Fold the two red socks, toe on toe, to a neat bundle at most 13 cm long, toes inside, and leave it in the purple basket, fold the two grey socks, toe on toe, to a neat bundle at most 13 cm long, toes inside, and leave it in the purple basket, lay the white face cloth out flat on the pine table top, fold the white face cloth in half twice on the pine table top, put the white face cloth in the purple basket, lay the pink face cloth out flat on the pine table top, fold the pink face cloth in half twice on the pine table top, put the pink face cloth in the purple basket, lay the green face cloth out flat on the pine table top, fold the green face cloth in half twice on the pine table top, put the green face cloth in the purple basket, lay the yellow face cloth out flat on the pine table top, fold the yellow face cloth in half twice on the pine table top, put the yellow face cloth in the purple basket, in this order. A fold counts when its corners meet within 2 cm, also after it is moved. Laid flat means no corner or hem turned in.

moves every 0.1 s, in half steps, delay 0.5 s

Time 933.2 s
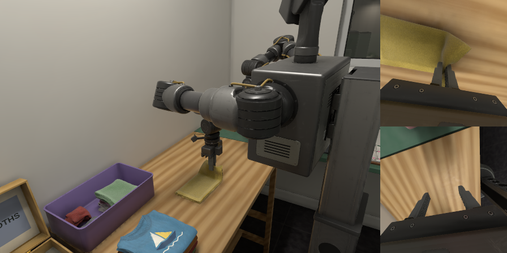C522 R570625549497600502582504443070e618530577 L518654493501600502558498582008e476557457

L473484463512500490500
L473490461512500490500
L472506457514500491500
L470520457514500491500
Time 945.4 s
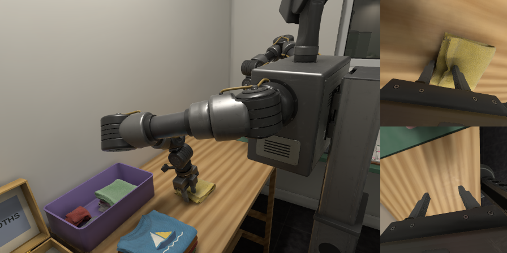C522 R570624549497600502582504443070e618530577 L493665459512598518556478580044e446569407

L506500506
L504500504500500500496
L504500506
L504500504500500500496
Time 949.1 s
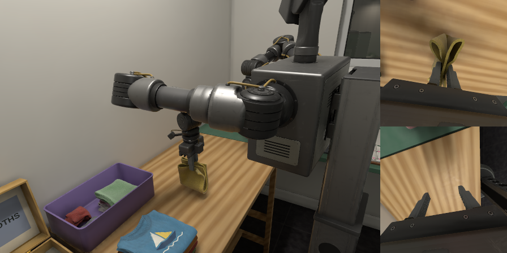C522 R570624549497600502582504443070e618530577 L497635468503600505557494582015e453542428

hold
hold
hold
hold
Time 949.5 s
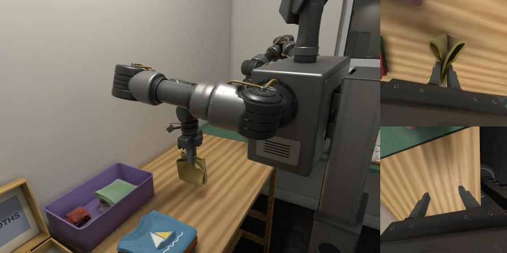C522 R570624549497600502582504443070e618530577 L496630468502600503556497583015e454538429

hold
hold
hold
hold
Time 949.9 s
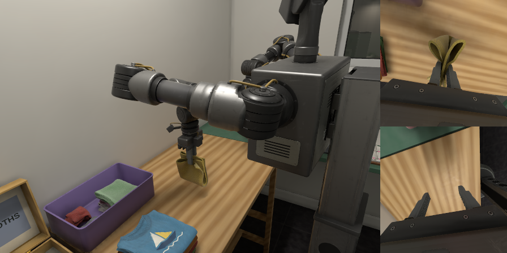C522 R570624549497600502582504443070e618530577 L496630468502600503556497583014e454538429

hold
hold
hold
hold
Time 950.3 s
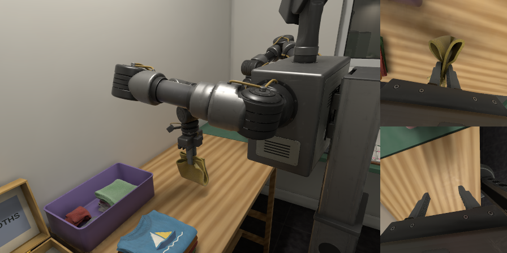C522 R570624549497600502582504443070e618530577 L496630468502600503556497583014e454538429

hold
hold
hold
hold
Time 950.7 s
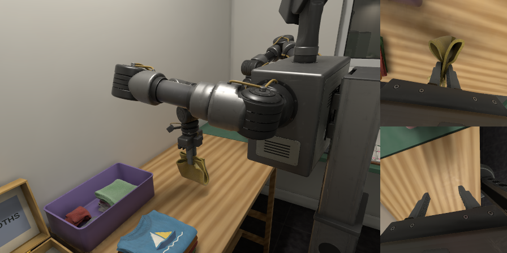C522 R570624549497600502582504443070e618530577 L496630468502600503556497583014e454538429

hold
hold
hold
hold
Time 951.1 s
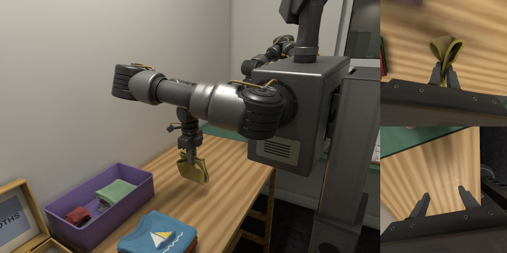C522 R570624549497600502582504443070e618530577 L496630468502600503556497583014e454538429

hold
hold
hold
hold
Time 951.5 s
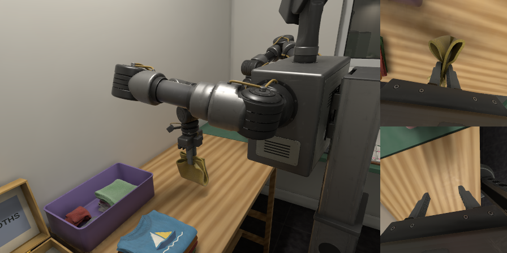C522 R570624549497600502582504443070e618530577 L496630468502600503556497583014e454538429

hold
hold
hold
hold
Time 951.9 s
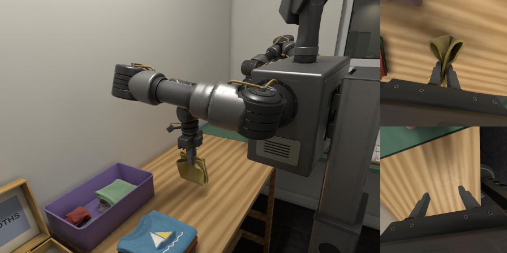C522 R570624549497600502582504443070e618530577 L496630468502600503556497583014e454538429

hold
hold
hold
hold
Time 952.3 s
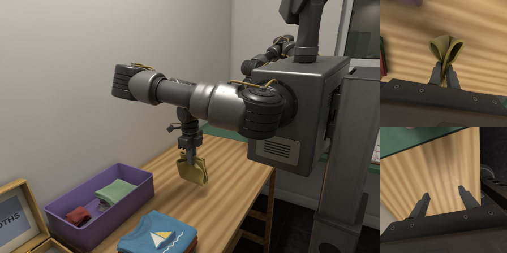C522 R570624549497600502582504443070e618530577 L496630468502600503556497583014e454538429

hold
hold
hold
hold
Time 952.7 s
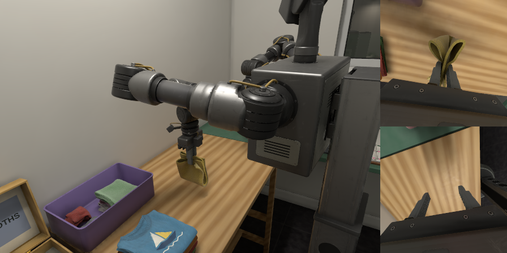C522 R570624549497600502582504443070e618530577 L496630468502600503556497583014e454538429

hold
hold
L492482502498500500500e500478496
L482462501496500502500e502462492
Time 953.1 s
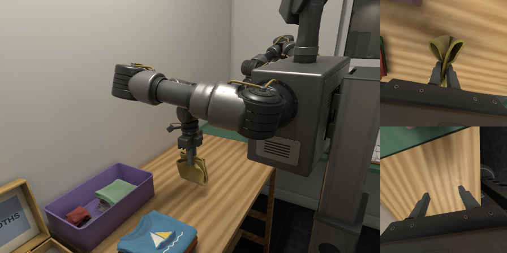C522 R570624549497600502582504443070e618530577 L496630468502600503556497583014e454538429

L472446503496500502500e505444486
L468444503496500502500e511428484
L460446503498498502500e507430476
L456452500e499452470
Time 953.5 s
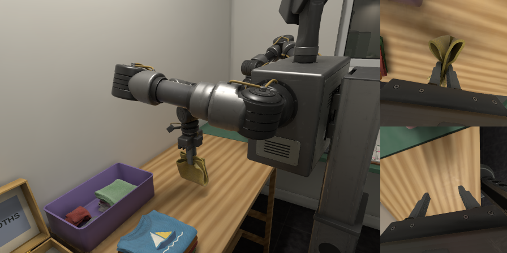C522 R570624549497600502582504443070e618530577 L496630468502600503556497583014e454538429

L450456498500498502500
L446460496
L442464496502500502500
L440470496
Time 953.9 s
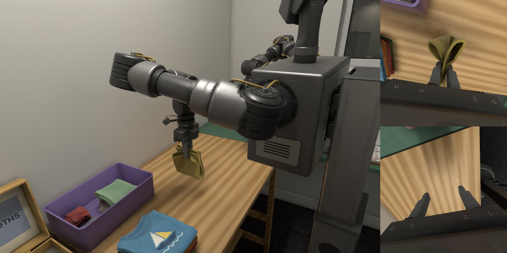C522 R570624549497600502582504443070e618530577 L491622469501600501556499583014e455528426

L434478496502500502500
L428486495
L422492495502498502500
L418494495
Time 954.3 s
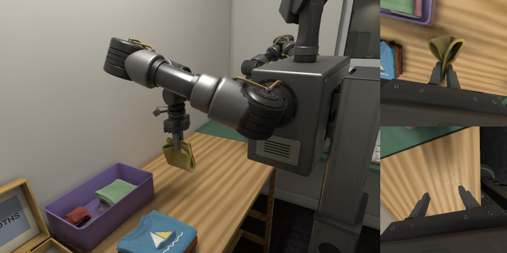C522 R570624549497600502582504443070e618530577 L482613469500600500555500583014e454520420

L420494493502498502500
L422494493504500502500
L430498491
L436504492e497500484
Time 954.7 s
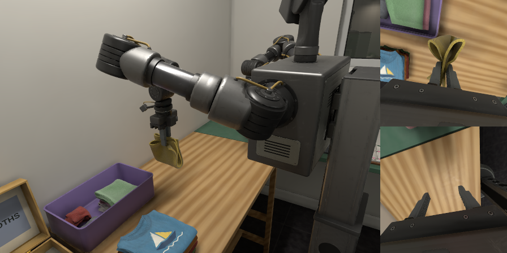C522 R570624549497600502582504443070e618530577 L469608468499600501555499583014e452518413

L440508492502498500500
L442508494
L448510494504498502500
L454512492
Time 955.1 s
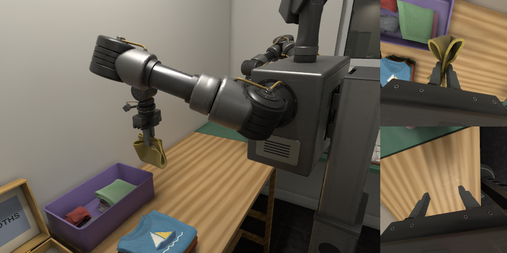C522 R570624549497600502582504443070e618530577 L453607467498600503554499584014e450519407

L464518491
L474522489502500500500
L482524491502500498500e489528486
L486520491504500498500e491522486
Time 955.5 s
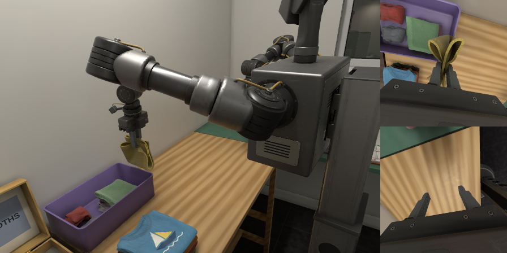C522 R570624549497600502582504443070e618530577 L441608466499600504554497584014e449520404

L492514496e494514492
hold
hold
hold
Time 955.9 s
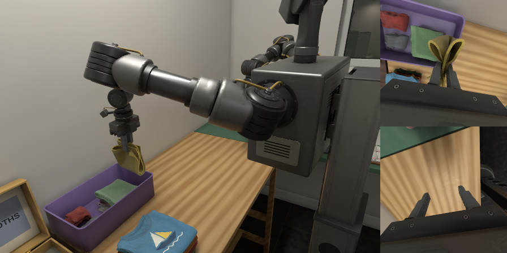C522 R570624549497600502582504443070e618530577 L434611464498600506554496584014e448522403

hold
hold
hold
hold
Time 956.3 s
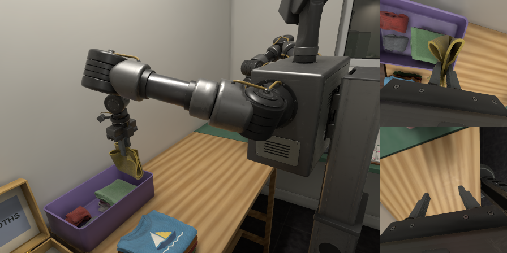C522 R570624549497600502582504443070e618530577 L432614463499600507554494584014e446526401

hold
hold
hold
hold
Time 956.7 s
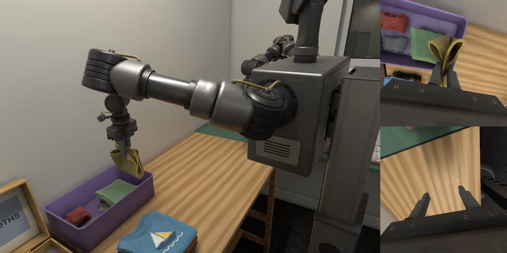C522 R570624549497600502582504443070e618530577 L432614463499600507554495584014e446526401

hold
L500508496
L498516494502500498500
L496526492504500496500
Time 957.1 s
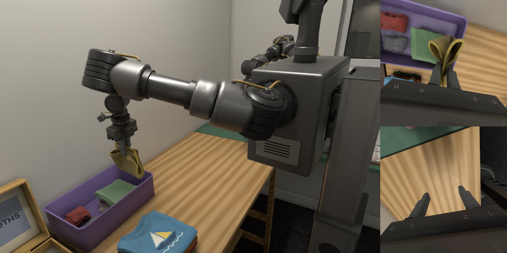C522 R570624549497600502582504443070e618530577 L432614463499600507554495584014e446526401

L494530492506500496500
L494532490506500498500
L494528490506502498500
L493524486510502494500
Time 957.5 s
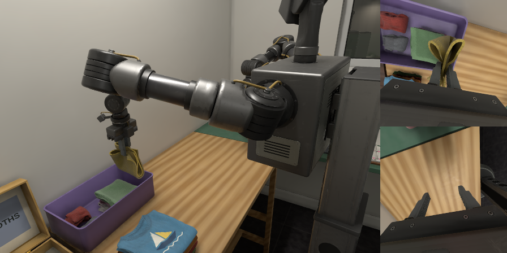C522 R570624549497600502582504443070e618530577 L432615463499600507554495584014e446526401

L487520480516502489500
L483516473520500487500
L481514469520500487500
L479514469520500487500
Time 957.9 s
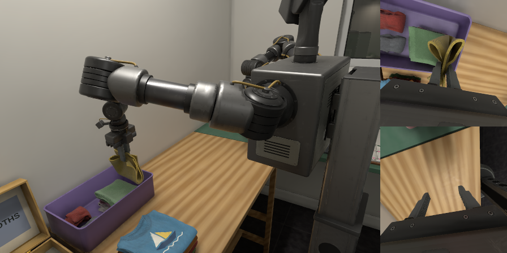C522 R570624549497600502582504443070e618530577 L431620461501599510553491584014e445530398

L481516471520502487500
L481518471520502489500
L483520473518502489500
L483524473518500489500
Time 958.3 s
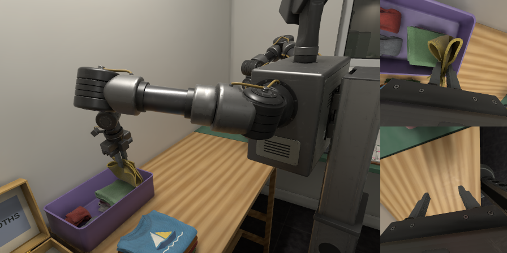C522 R570624549497600502582504443070e618530577 L429625458507598519554480582014e443535389

L485526475518500489500
L485526475518500491500
L487526478516502491505
L489528480516500491500
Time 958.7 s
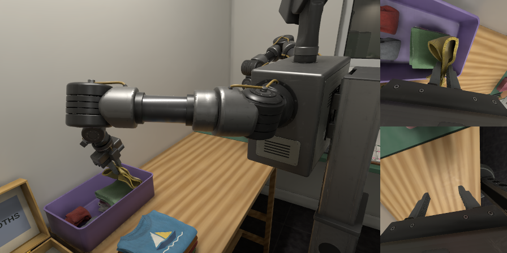C522 R570624549497600502582504443070e618530577 L425628452515593532552465578014e442541377

L489530484514500491500
L491530484514500491500
L491528486514502491500
L492526488514502491500
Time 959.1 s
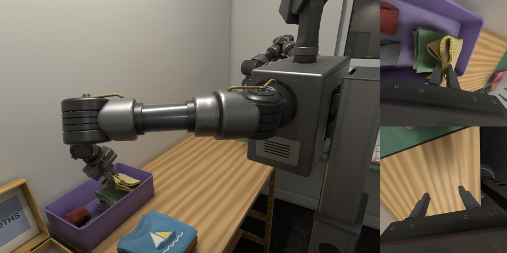C522 R570624549497600502582504443070e618530577 L422633447522587543549452573014e442547370

L494522492514500493500
L498512494510500494500
L500504496
hold
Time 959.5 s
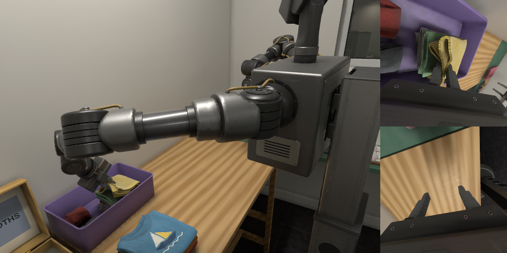C522 R570624549497600502582504443070e618530577 L419638443528581552546442567013e443553367

hold
hold
hold
L500500500
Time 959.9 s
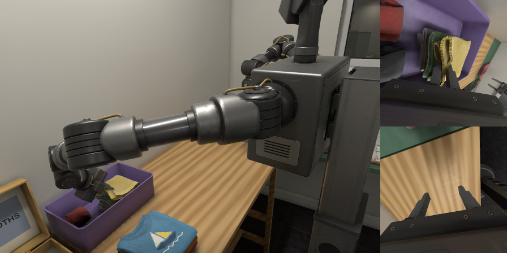C522 R570624549497600502582504443070e618530577 L418643441533574558543433561013e443558366

hold
hold
hold
L500500500500500500510
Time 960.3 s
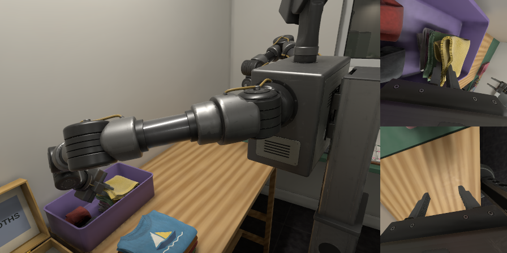C522 R570624549497600502582504443070e618530577 L418643441533574559543433561013e443558366

L500498500500500500506
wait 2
L500500498
hold
L500500498500500500509
hold
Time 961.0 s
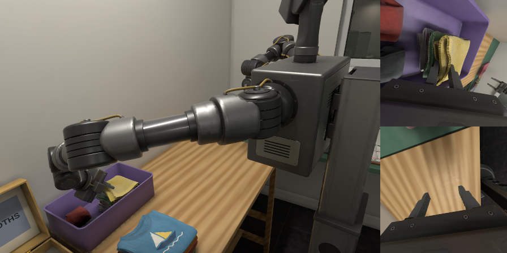C522 R570624549497600502582504443070e618530577 L418643441533574559543433561022e443558366

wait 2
L498498498
L494498492
L491498486
L487500480
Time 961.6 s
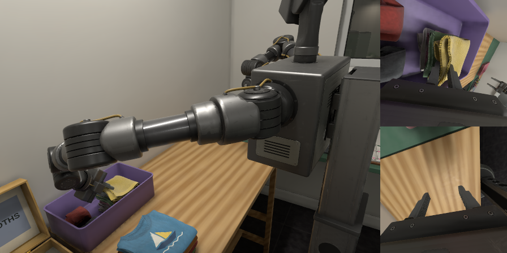C522 R570624549497600502582504443070e618530577 L418643441533574559543433561023e443558366

L485500477500500500503
L485500477
L485496477498500502504
L483490477494500504500
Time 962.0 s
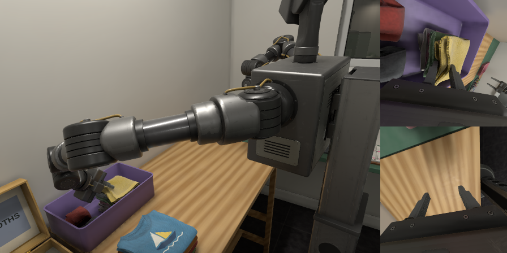C522 R570624549497600502582504443070e618530577 L418642441533574559543433561028e443558366

L485484477490500506503
L487482478488500506500
L489476484486498507509
L494470490482498511500
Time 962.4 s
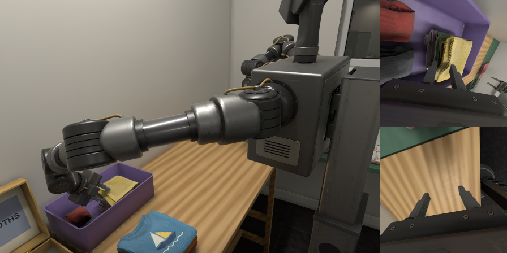C522 R570624549497600502582504443070e618530577 L415642436533574559543433561031e444558365

L500462496478500513508
L502458498473500515500
L502460500473498515509
L502466500474498513500e499450520
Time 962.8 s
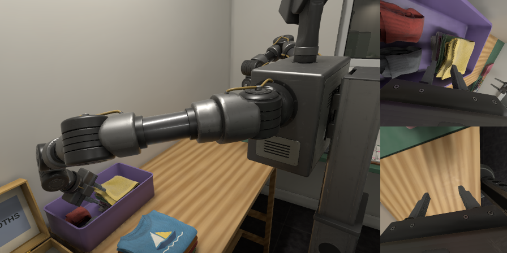C522 R570624549497600502582504443070e618530577 L412640432530578555545438564036e443554365

L500476498480500509500
L498486498488500506500
hold
hold
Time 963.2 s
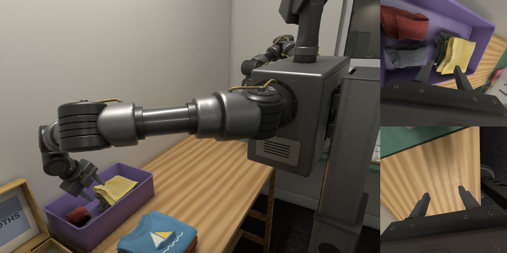C522 R570624549497600502582504443070e618530577 L411634430524586545548449571053e443546365

hold
hold
hold
hold
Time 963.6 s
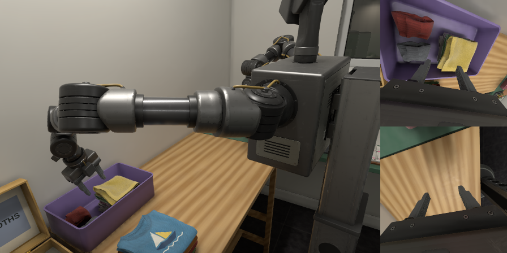C522 R570624549497600502582504443070e618530577 L411628430516594531551466579062e443539368

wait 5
L502500498498486494500
L504500496497472486500
L504500496495462482500
L504498496495462482503
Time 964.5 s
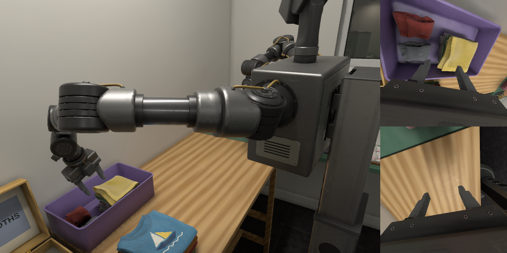C522 R570624549497600502582504443070e618530577 L411628430516594530551466579062e443539368

L506500494495462482500
L506500492495462482500
L504500492495462482500
L504498492495462482500
